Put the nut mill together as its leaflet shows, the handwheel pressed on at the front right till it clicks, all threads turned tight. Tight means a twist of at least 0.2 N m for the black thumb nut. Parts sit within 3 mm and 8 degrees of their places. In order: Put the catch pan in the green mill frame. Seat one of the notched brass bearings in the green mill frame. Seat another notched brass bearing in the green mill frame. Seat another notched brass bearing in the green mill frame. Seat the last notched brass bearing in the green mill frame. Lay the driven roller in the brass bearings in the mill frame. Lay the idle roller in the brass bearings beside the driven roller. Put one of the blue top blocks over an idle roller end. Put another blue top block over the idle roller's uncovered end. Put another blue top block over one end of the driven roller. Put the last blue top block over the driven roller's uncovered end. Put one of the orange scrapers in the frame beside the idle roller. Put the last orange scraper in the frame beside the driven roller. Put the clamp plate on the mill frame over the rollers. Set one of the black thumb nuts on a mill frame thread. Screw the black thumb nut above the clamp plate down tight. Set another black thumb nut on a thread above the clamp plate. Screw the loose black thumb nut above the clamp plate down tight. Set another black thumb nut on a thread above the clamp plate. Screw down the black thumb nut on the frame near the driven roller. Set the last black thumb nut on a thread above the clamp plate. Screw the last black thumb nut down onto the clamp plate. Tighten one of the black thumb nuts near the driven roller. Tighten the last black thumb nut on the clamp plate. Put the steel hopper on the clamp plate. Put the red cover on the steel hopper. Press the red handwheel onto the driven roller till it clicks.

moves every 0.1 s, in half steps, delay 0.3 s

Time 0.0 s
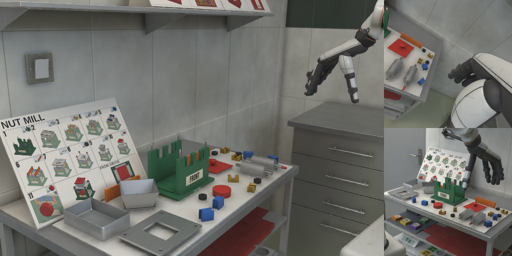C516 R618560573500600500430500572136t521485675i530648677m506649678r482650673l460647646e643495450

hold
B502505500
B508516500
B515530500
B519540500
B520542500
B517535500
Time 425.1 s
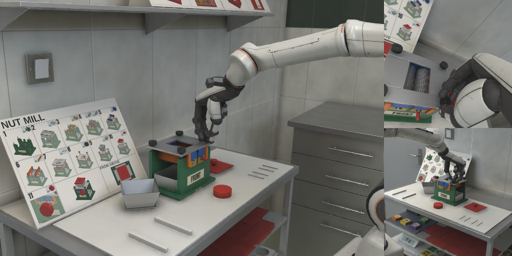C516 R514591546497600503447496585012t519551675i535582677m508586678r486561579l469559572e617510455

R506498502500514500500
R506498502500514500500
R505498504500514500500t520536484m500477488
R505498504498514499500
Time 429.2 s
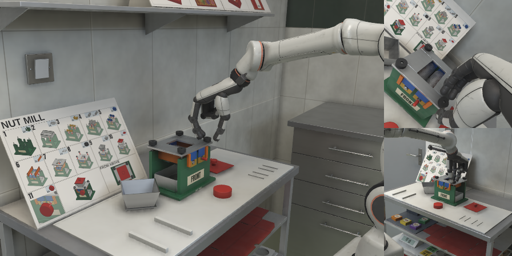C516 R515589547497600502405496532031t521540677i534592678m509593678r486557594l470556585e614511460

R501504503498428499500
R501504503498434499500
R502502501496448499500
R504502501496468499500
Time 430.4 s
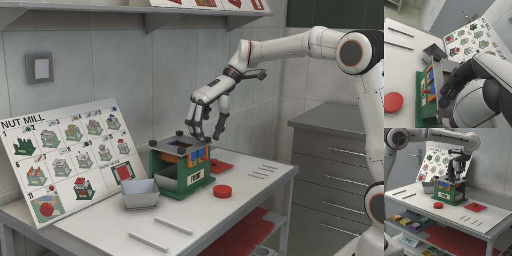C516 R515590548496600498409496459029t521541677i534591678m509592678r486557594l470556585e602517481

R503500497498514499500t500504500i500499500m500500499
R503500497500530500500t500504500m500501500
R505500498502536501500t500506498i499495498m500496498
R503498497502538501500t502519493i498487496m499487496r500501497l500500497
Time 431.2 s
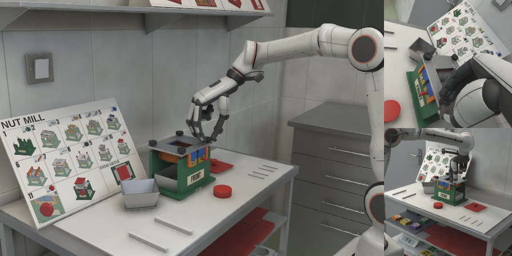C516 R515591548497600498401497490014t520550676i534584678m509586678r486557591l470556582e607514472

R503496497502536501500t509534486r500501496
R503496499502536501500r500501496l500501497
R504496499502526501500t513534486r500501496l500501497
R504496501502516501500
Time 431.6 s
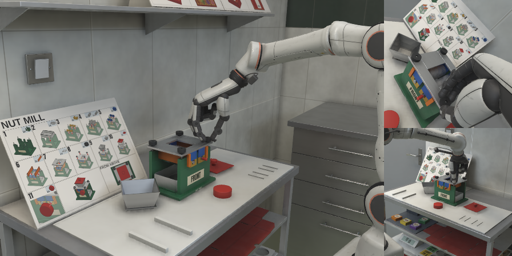C516 R515591547496600499402497517012t516551675i534581677m510586678r486557586l470557578e612512465

R504496501502512501500t516535485i496486494m498479490r499501497l500501497
R504496501502512501500
R504496501500512500500
R504496501500512500500t518535485r500502498l500501499
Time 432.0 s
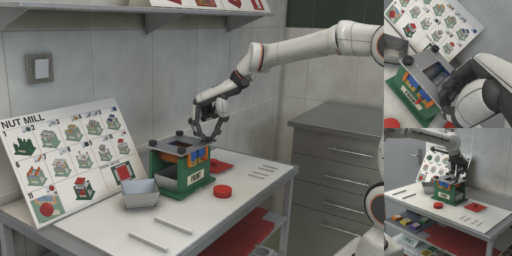C516 R515591547496600500405496531011t514551675i534580677m510587678r486558582l470558574e614511461

R503496503501512498500
R503496503501512498500t520535485m499478489
R506496502502512501500
R506496502502512501500t522535485r499501499
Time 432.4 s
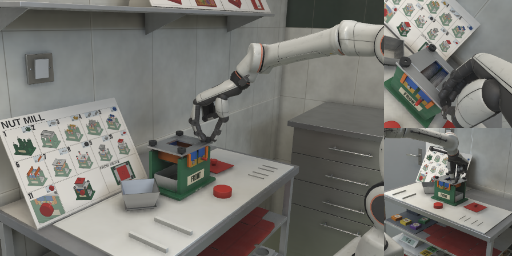C516 R515591547496600500407496537011t513551675i534580677m509587678r486560580l469560573e614511460

R503496503500512500500
R503496503500512500500
R503496503500514500500t524535485i496486494m497476489
R503496503500514500500
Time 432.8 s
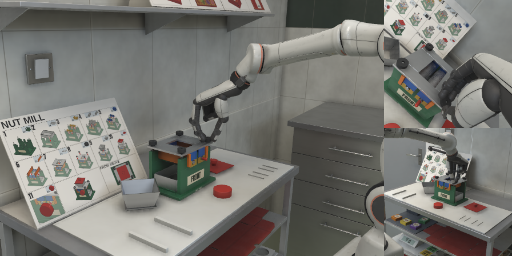C516 R515591547496600501410496543011t513551675i534580677m510588678r486561579l469560572e615511459

R505496504500514500500t525535484m498476488
R505494504500514500500
Rt527536484i496486494
hold
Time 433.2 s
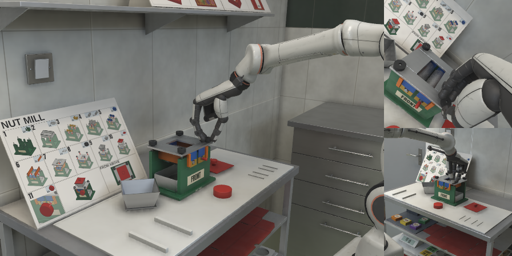C516 R515591547496600501413496548011t513552675i534580677m508588678r485561579l469560572e616511458

hold
R505496504503508499500t514533485m498474487
R509496503501512498500t490521491i496485495m499479492
R511496500500512500500t488517492m499481492
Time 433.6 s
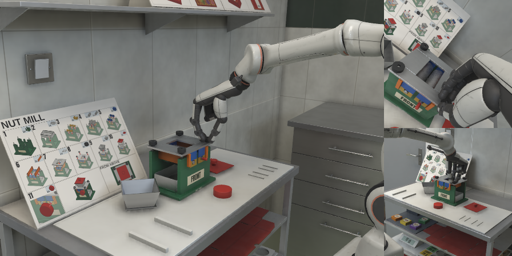C516 R514591546496600501414496551000t537564671i534579676m509587678r485561579l469560572e616511457

R513496500500512500500i497483494
R513498500501512498500t490518492i497481493m499479490
R513500500501510498500
R513500500503510499500t491519492
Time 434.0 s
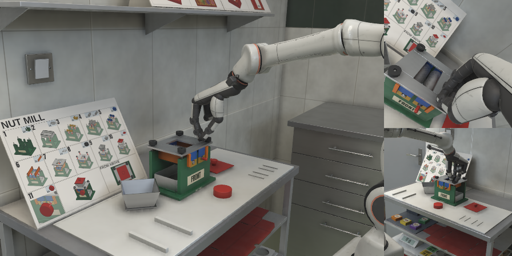C516 R514591547496600501418496557000t536568670i533581678m509585679r485561579l469560572e617510457

R513500500501510498500t491520491i497480493
R513500500501510498500i497480492m497477489
R512502502501510498500i497479492
R513502500501512498500t491521490m497476489
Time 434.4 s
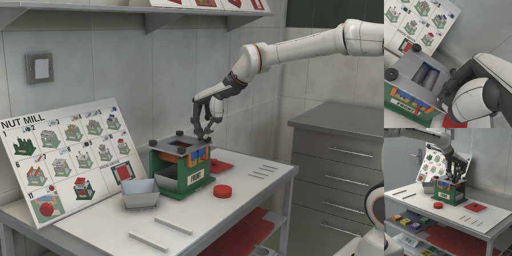C516 R514590547496600502422496563000t536568671i533581678m511586679r485561579l469560572e617510456

R513502500501512498500
R513502500501510498500
R513502500501510498500
R513502500501512498500i496479492m498475488
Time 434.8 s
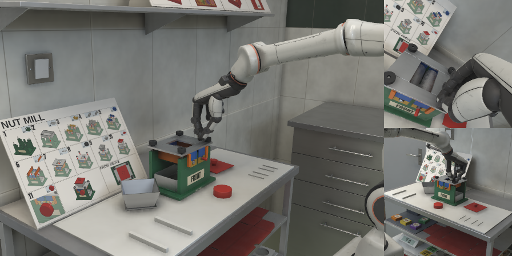C516 R514590547496600502427496568000t536568671i533581678m510586680r485561579l469560572e617510455

R513502500501512498500
R513502500501510498500t491522489
R513502498501510498500
R513504498501512498500
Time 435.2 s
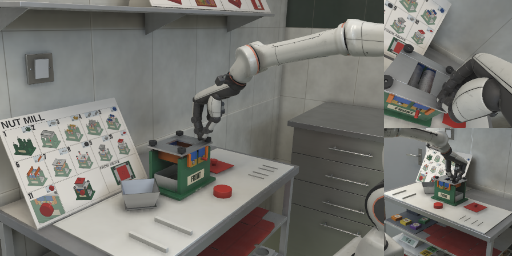C516 R514590547496600502432496573000t535567671i533580678m510586680r485561579l469560572e618510455

R513504500499512497500
hold
hold
hold
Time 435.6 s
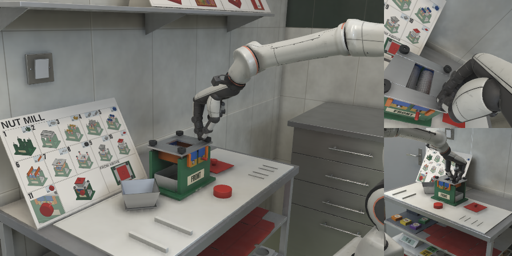C516 R513590547496600503437496577000t535567671i533580678m510586680r485561579l469560572e618510455

Rt495518492i497482493m497478489r500500501l501499501
R515502499t491501499i499494496m498489493r500498506l501498505
Rt488481504i501508500m499502497r500497512l501497509
Rt487473505i501513500m501508498r500499508l501497510
Rt485470506i501510500m501508499r500499504
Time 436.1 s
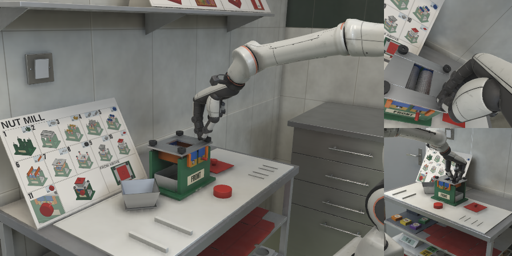C516 R514590547497600502437496578000t536567671i533581678m508584679r486560581l469559574e618510455

Rt483471505m501507500r500500503
Rt493489501i500501500m500502501l500500502
Rt499500500r500500503
Rt502505500r500499502
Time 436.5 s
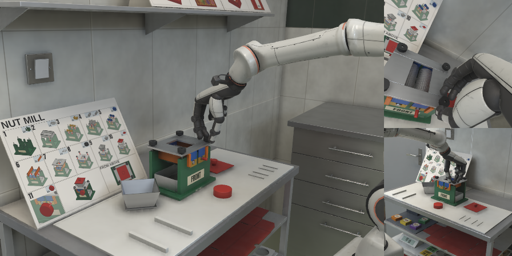C516 R515591547497600502438497578033t521538677i534592678m509593677r486558590l470556583e618510455

Rm500499500l501500500
hold
Rt501501500
hold
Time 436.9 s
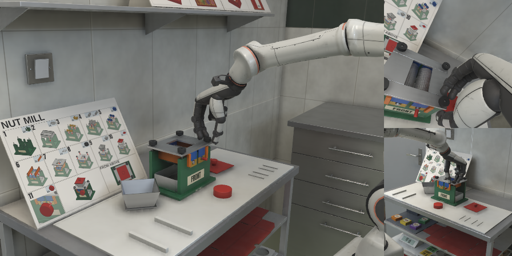C516 R515591547498600502438497578033t520539677i534593678m509593678r486557593l469556585e618510455

hold
R501494498500498500500
R501488498500494500500
R502488501500484500500
R504494501500468500500
R504498501499458502500
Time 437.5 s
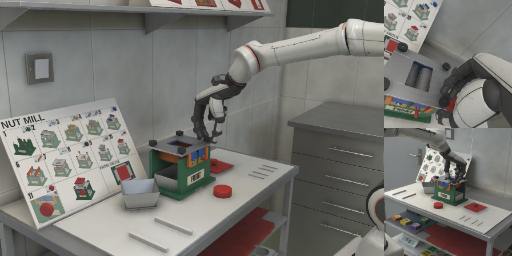C516 R515590547498600502436497577032t521540677i534593678m509593678r486557594l470556585e618510455

R503498503499454502500
R503498503499452502500
R502500501499452502500
R502500501499448502500
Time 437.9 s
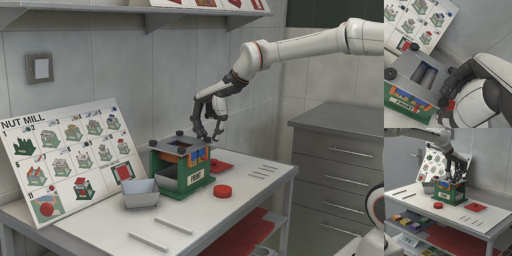C516 R515589547497600502418497556032t521540677i534593678m509593678r486557593l470556585e617510456

R501502503497442501500
R501504503497440501500
R503504503498436499500
R503502503498444499500
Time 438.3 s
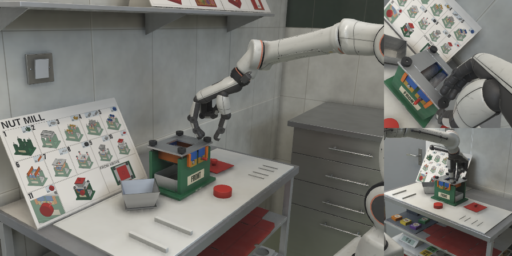C516 R515589547496600501402496520032t521540677i534593678m509593678r486557594l470556585e613511463

R501502503497458501500
R502502501497474501500
hold
hold
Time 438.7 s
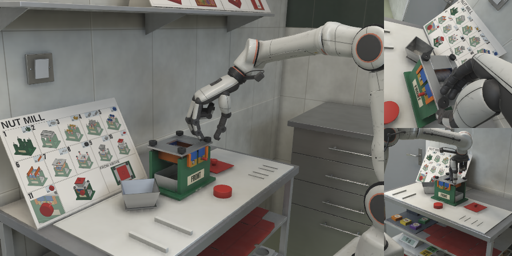C516 R515590548496600500402496480032t521540677i534593678m509593678r486557594l470556585e606514474

R501498498498500499500
hold
Rt500501500i500499500m500499500
R503500499501500498500t500505500i500495500m500495500
